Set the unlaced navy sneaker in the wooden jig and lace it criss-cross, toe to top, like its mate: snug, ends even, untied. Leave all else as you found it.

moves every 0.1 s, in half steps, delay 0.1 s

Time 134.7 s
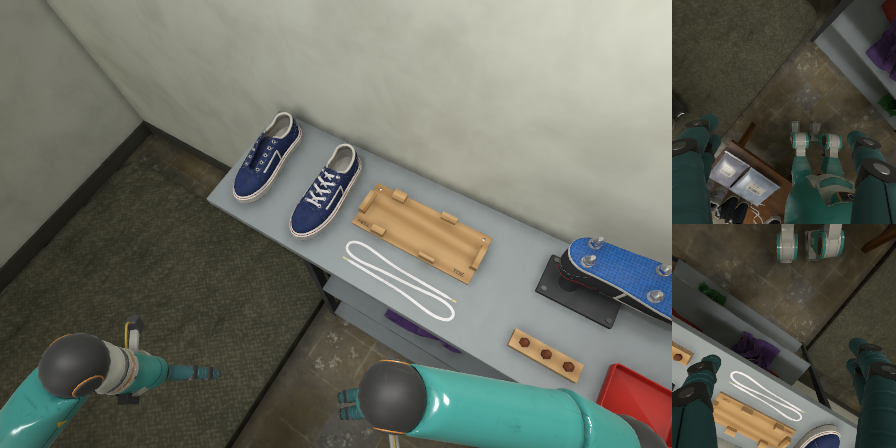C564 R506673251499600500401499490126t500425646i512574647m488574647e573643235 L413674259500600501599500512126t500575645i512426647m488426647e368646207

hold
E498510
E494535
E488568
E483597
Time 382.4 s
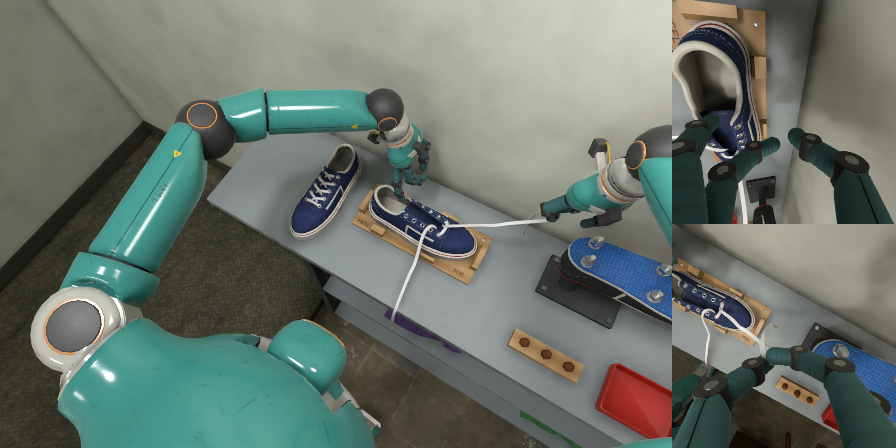C564 R583663324495599516600505498015t500483646i512492634m488537646e575591243 L528692370535593505550477584037t500513646i512428647m488489647e438620347

R428506529e478488528
R420506527e474484531
R421504524e475484528
R421506517e477488524
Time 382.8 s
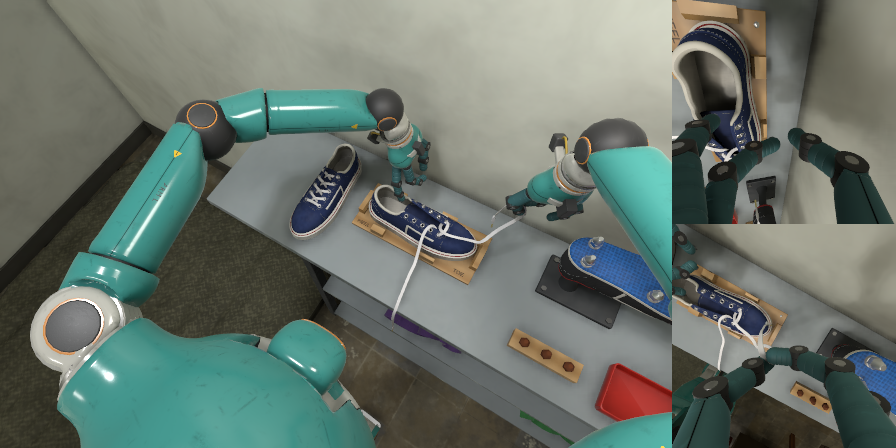C564 R568665329495599516600505498015t500483646i512492634m488537646e570588249 L528692370535593505550477584037t500513646i512428647m488489647e438620347

R423502513e476486522
R427504508501500502500e477486519
R434510504
R446510501
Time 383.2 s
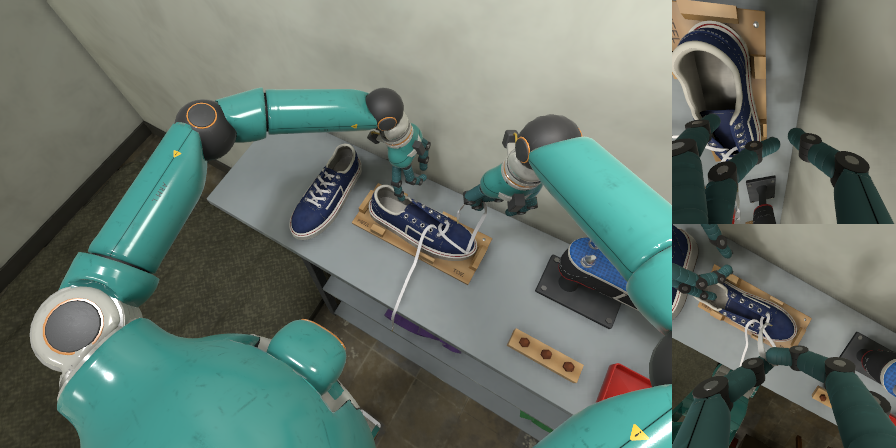C564 R552666332495599516600506498015t500483646i512492634m488537646e565585253 L528692369535593505550477584037t500513646i512428647m488489647e438620347

R457510499
R470512498
R480512498
R487514499
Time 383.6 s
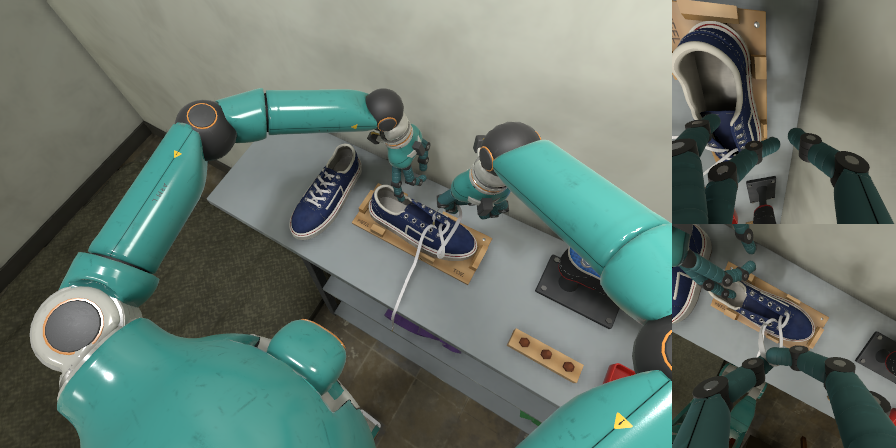C564 R543668332495599516600506498015t500483646i512492634m488537646e564585255 L528692370535593505550477584037t500513646i512428647m488489647e438620347

R494512499
R500508500
R500504500
R500502500
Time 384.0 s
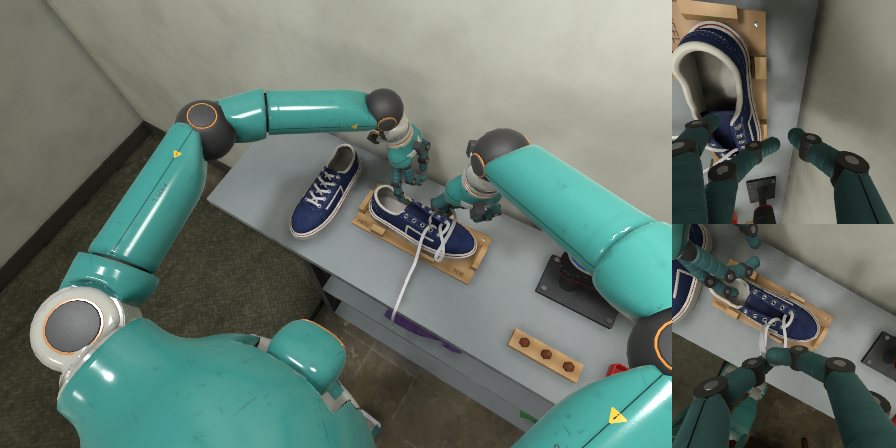C564 R542670332494599516600506498015t500483646i512492634m488537646e563586256 L528692370535593505550477584037t500513646i512428647m488489647e438620347

R500502500
hold
hold
hold
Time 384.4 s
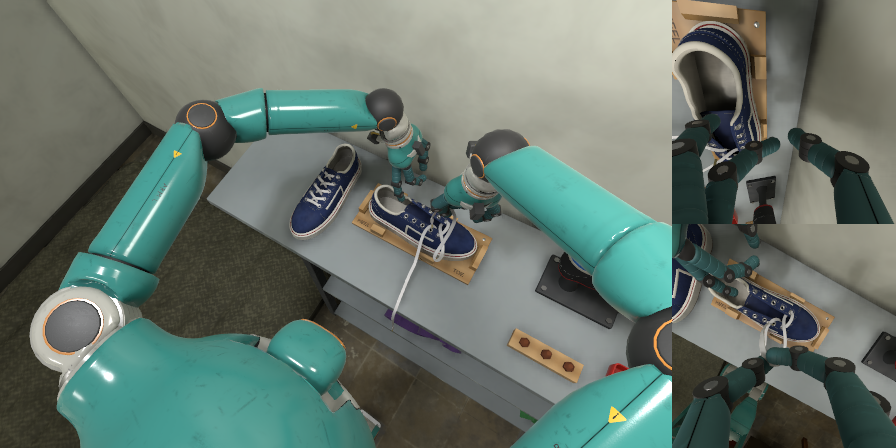C564 R542671332494599516600506498015t500483646i512492634m488537646e563586256 L528692370535593505550477584037t500513646i512428647m488489647e438620347

hold
hold
hold
hold
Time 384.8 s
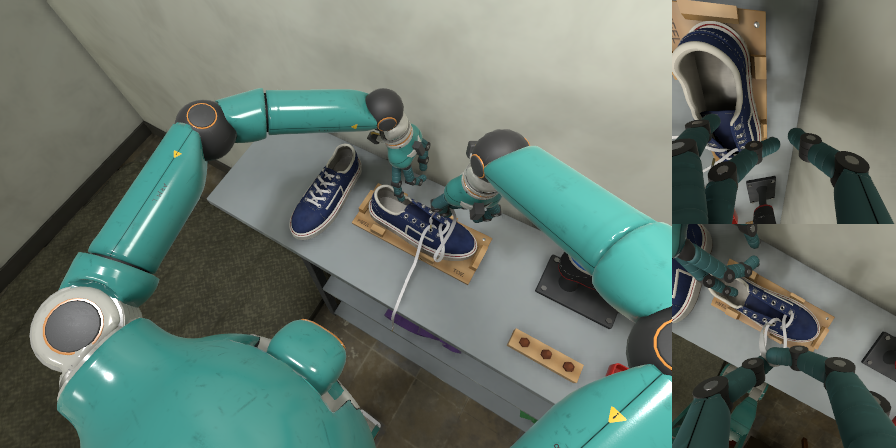C564 R542671332494599516600506498015t500483646i512492634m488537646e563586256 L528692370535593505550477584037t500513646i512428647m488489647e438620347

hold
hold
hold
hold
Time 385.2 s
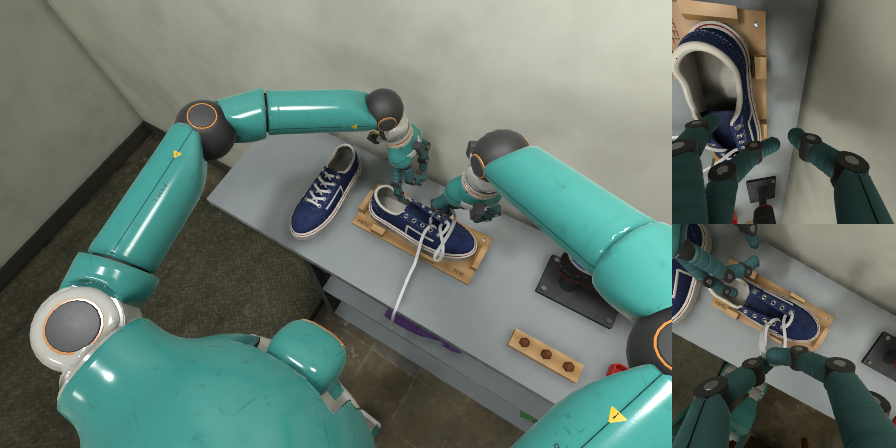C564 R542671332494599516600506498015t500483646i512492634m488537646e563586256 L528692370535593505550477584037t500513646i512428647m488489647e438620347

hold
hold
hold
R500502500
R503504501
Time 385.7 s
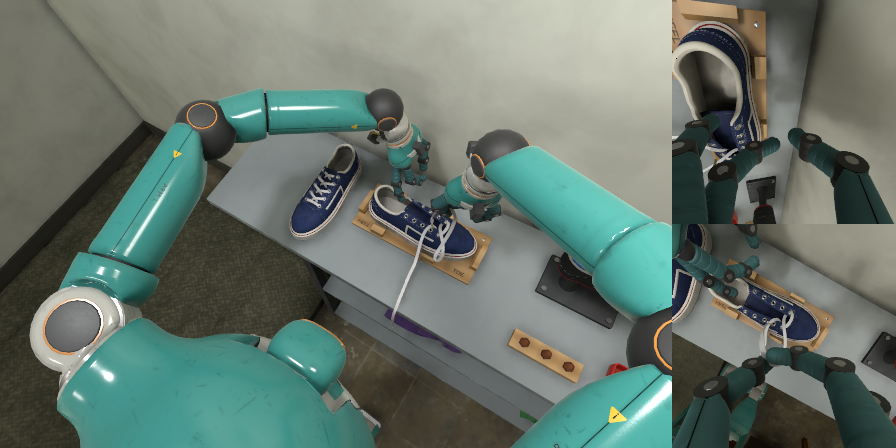C564 R542671332494599516600506498015t500483646i512492634m488537646e564586256 L528692370535593505550477584037t500513646i512428647m488489647e438620347

R503506501
hold
R500506500
R503506501
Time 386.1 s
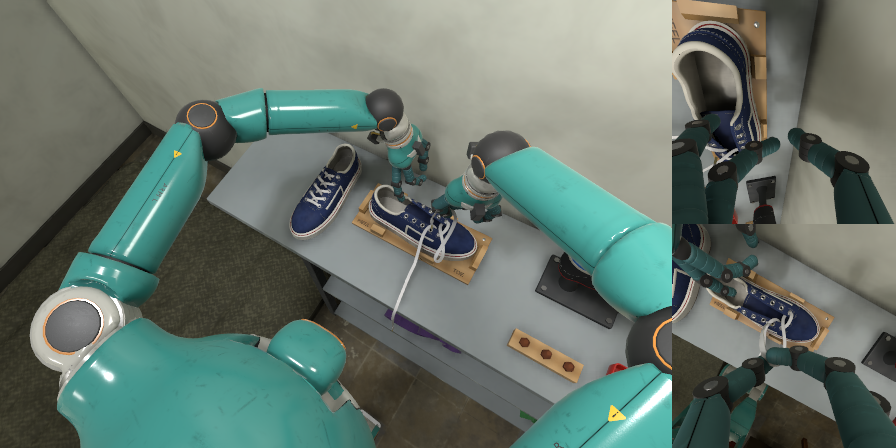C564 R543672332494599516600506498015t500483646i512492634m488537646e564586256 L528692370535593505550477584037t500513646i512428647m488489647e438620347

R503508501
hold
R500504500
R501504502
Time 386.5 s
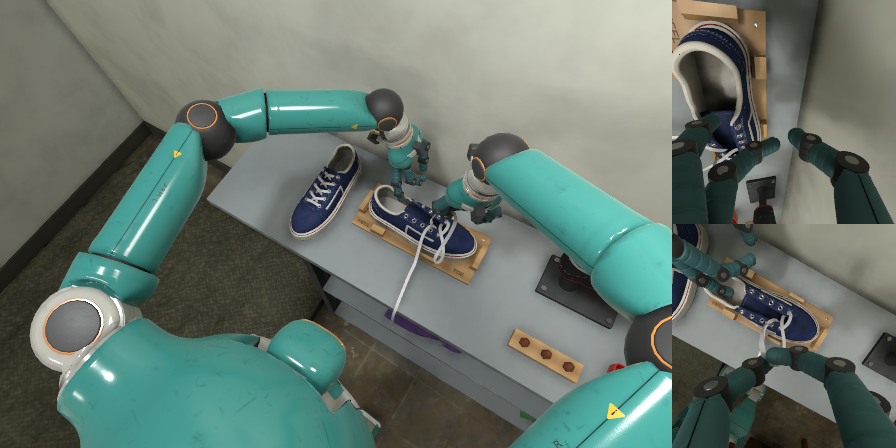C564 R543673332494599516600506498015t500483646i512492634m488537646e564587257 L528692370535593505550477584037t500513646i512428647m488489647e438620347

hold
hold
hold
hold
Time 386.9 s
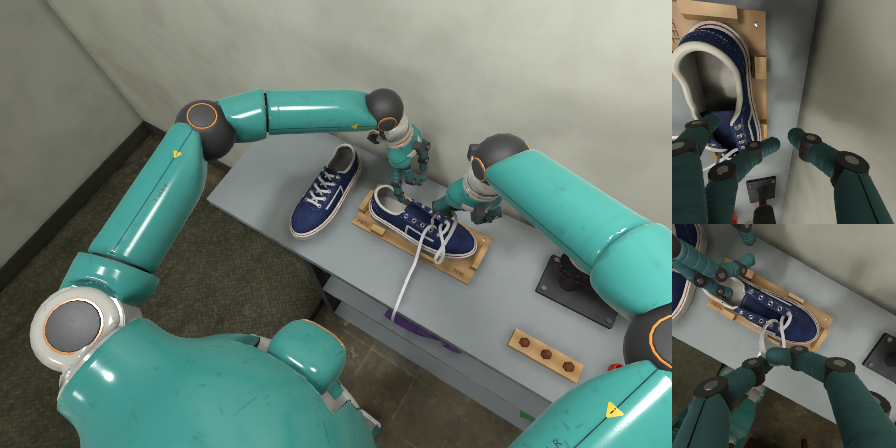C564 R543674332494599516600506498015t500483646i512492634m488537646e564588257 L528692370535593505550477584037t500513646i512428647m488489647e438620347

hold
L503504498
R499502498 L507508496
L512516492502500499500
R499502498 L516520492
R497504499 L515522490
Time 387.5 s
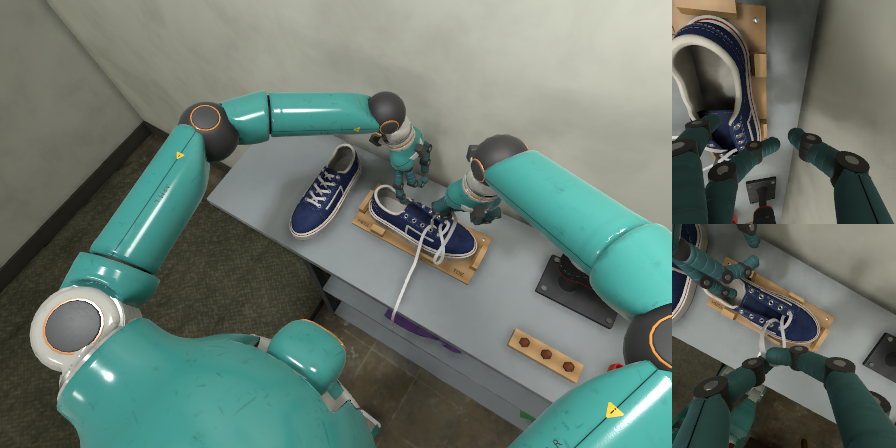C564 R543674332494599516600506498015t500483646i512492634m488537646e564588257 L530695368536593505550476583037t500513646i512428647m488489647e440622346

R498506501 L512522492500502500500
R500508500 L505522497
R500510500 L502522499
R499512498 L502520499
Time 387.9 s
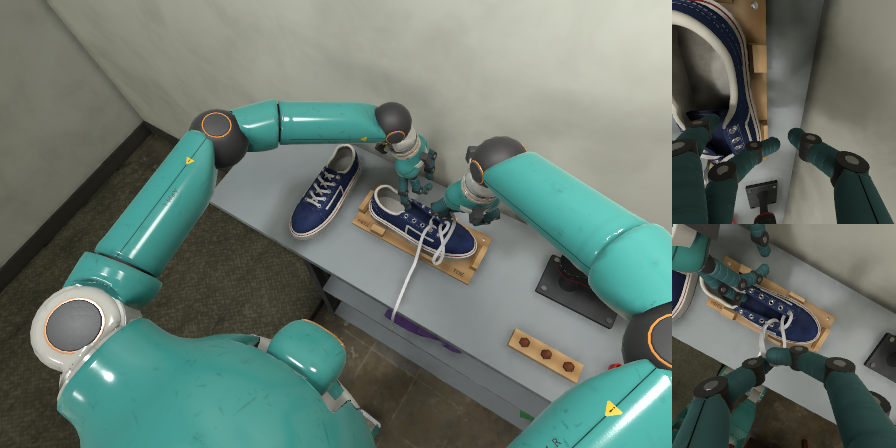C564 R543675332494599516600506498015t500483646i512492634m488537646e564588257 L532699367536593505550476583037t500513646i512428647m488489647e442625345

R501514497 L502516499
R502512499 L500512500
R500508500 L498508501
R500504500
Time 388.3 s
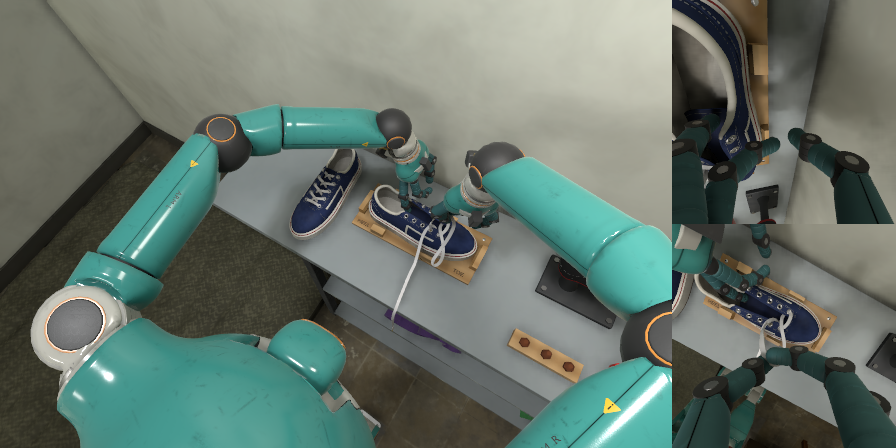C564 R543678332494599516600506498015t500483646i512492634m488537646e564589258 L532703367536593505550476583037t500513646i512428647m488489647e443627345

L500502500i500500501
hold
L500502500i500501501
hold
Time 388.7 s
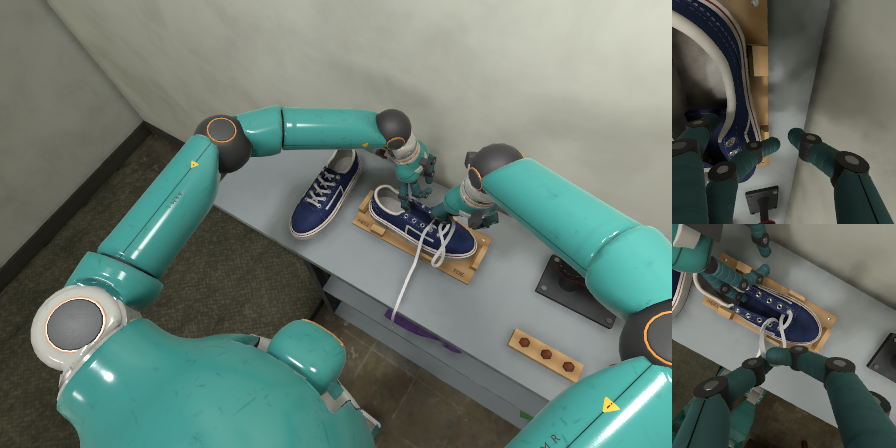C564 R543678332494599516600506498015t500483646i512492634m488537646e564589258 L532703367536593505550476583037t500513646i512428647m488489647e443627345

Li500500499
Li500497498
hold
hold
R501500494500498500500 Li500499499
